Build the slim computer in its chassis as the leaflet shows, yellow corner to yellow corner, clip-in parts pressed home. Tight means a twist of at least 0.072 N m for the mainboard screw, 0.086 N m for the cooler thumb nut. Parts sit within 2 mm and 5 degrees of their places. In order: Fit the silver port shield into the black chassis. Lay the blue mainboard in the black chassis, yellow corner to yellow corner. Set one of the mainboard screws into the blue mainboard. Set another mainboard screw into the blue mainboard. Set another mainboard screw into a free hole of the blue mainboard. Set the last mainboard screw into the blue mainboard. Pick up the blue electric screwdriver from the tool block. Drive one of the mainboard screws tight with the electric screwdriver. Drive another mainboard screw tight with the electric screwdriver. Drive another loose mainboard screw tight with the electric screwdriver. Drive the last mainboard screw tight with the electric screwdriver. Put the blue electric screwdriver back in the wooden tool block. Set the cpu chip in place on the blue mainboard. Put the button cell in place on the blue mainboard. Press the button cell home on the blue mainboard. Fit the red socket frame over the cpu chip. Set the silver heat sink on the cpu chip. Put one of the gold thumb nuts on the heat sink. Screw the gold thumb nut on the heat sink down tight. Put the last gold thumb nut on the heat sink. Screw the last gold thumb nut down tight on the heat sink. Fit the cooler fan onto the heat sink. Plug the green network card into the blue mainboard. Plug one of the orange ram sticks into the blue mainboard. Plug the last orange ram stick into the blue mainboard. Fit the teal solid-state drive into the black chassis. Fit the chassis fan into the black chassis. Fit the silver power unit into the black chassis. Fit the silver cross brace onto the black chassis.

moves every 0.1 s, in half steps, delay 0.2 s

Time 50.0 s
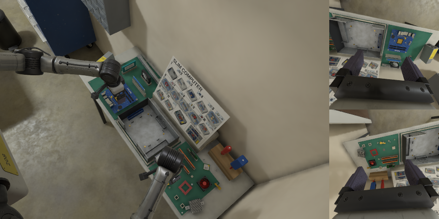C563 R518732296500600500441500580094e478696225 L458735384500600500440500580094e376691392

hold
L499500498 B501500500
L495500497 B503500500
L491500492 B506500500
L485500489 B509500500
L483500486 B511500500
L478500484 B513500500
L477500483 B514500500
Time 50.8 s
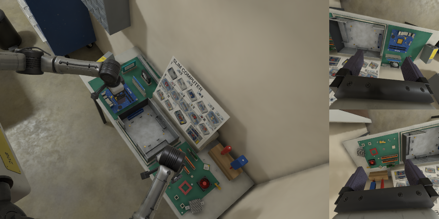C563 R519732297500600500441500580094e480696226 L458735384500600500440500580094e376691393

L477500483 B515500500
L477500483 B515501500
L477500483 B515501500
L478500487 B513500500
L483502486 B511499500
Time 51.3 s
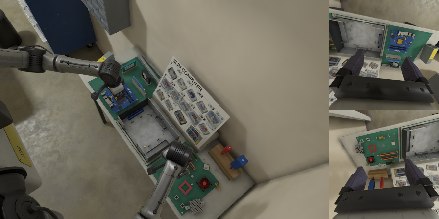C563 R525732302500600500441500580094e486696231 L458735384500600500440500580094e377693397

L488500489 B508500500
L492500494 B505501500
hold
L493500501500498500500 B500499497
L488500505500496500500 B500499492
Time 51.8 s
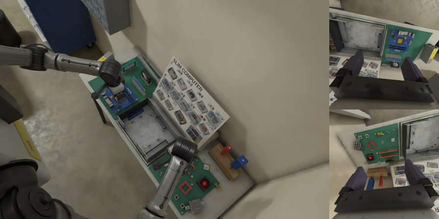C563 R529732305500600500441500580094e490696234 L458735385500600500440500580094e378694400

L484500509500496500500 B500500487
L482500513500494500500 B500501486
L484500512 B500500487
L488500508500496500500 B500500491
hold
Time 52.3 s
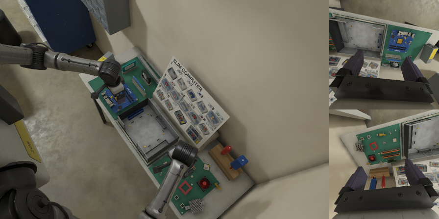C563 R530732301500600500443500582094e488696231 L458735384500600500440500580094e378693401

hold
hold
hold
hold
hold
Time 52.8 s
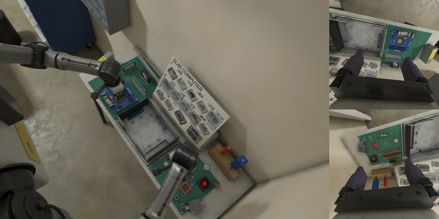C563 R530732299500600500444500583094e487696230 L458735384500600500440500580094e378693402

R500502500
R500506500
R500510500e500510500 L500498500e500508503
R500514500e500516500 Le501514504
R500516500e500520500 Le502516506
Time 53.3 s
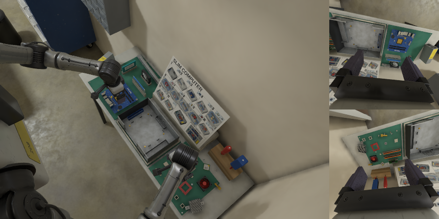C563 R530732299500600500444500583094e487696230 L458735384500600500440500580094e378693402

R500516500e500520500 Le502516506
R500520500e500522500 Le504518505
R500526500e500526500 Le504522505
R500528500e500528500 Le505524506
R500530500e500532500 Le507526508
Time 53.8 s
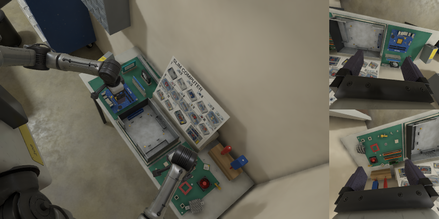C563 R530737299500600500444500583094e487701230 L457735384500600500440500580094e378697403

R500532500e500534500 Le507528508
R500536500e500536500 Le507530508
R500538500e500538500 Le509530508
R500542500e502540499 Le511532509
R500542500e502542499 Le512534508
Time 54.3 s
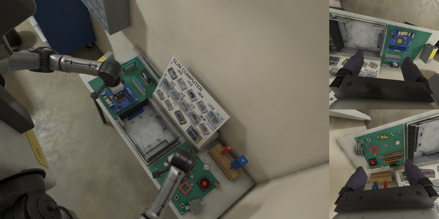C563 R530746299500600500444500583094e487709230 L458734384500600500440500580094e380704405

R500542500e500544500 L500498500e512536508
R500544500e500544500 Le514536507
R500546500e500544500 Le515534508
R500548500e500544500 Le515530511
R500548500e497544500 Le516520521
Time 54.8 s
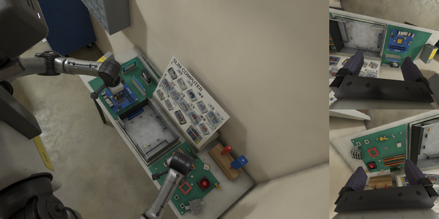C563 R530758299500600500444500583094e487721230 L457734384500600500440500580094e383713407

R500548500e497544500 Le516508534
R500548500e500544500 Le516502539
R500546500e500544500 Le516502537
R500544500e500544500 Le516504531
R500542500e500544500 Le515504529
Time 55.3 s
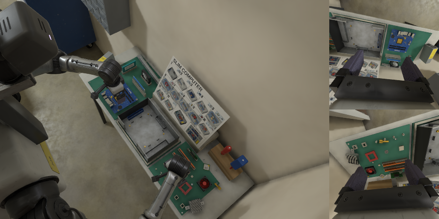C563 R530770299500600500444500583094e487732230 L458734384500600500440500580094e387717413

R500542500e500544500 Le515504527
R500542500e500542500 Le515504524
R500542500e500542500 Le514504522
R500542500e500542500 Le514504522
R498540501e500542500 Le514506519
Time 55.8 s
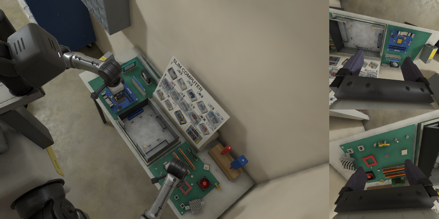C563 R530782299500600500444500583094e487743230 L457734384500600500440500580094e391718421

R500540500e500542500 Le513506518
R500538500e501542502 Le514506517
R500534500e503542500 L500502500e513508515
R500530500e503540500 L500502500e513510512
R502528499e503534500 Le511506509
